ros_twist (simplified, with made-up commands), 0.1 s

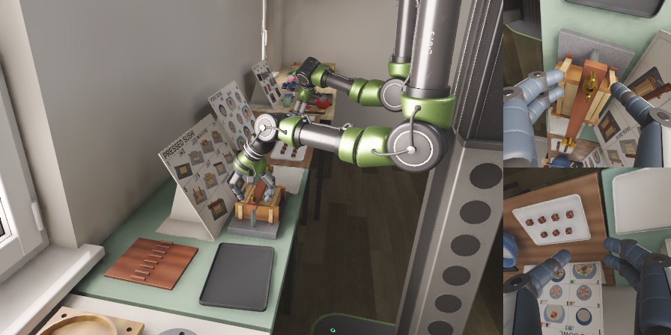R 381 -482 1011, 23 -19 -96, 12 98 -17, 39, tips 0 -29 145, 12 28 146, -12 28 146. L 422 62 926, -5 -24 -97, 98 19 -9, 57, tips 0 38 146, 12 -36 146, -12 -36 147. Base. Camera 186 951 1428, 24 -88 -41, -96 -27 0

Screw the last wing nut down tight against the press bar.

right_twist: {linear: {x: 0.000, y: 0.000, z: 0.000}, angular: {x: 0.00, y: 0.00, z: 0.00}}
right_gripper: {position: 0.040}
right_thumb: {thumb_x: 0.000, thumb_y: 0.000, thumb_z: 0.000}
right_index: {index_x: 0.000, index_y: 0.000, index_z: 0.000}
right_middle: {middle_x: 0.000, middle_y: 0.000, middle_z: 0.000}
left_twist: {linear: {x: -0.021, y: -0.011, z: 0.001}, angular: {x: 0.46, y: -0.10, z: -0.23}}
left_gripper: {position: 0.057}
left_thumb: {thumb_x: 0.000, thumb_y: 0.000, thumb_z: 0.000}
left_index: {index_x: 0.000, index_y: 0.000, index_z: 0.000}
left_middle: {middle_x: 0.000, middle_y: 0.000, middle_z: 0.000}
cmd_vel: {linear: {x: 0.000, y: 0.000}, angular: {z: 0.00}}
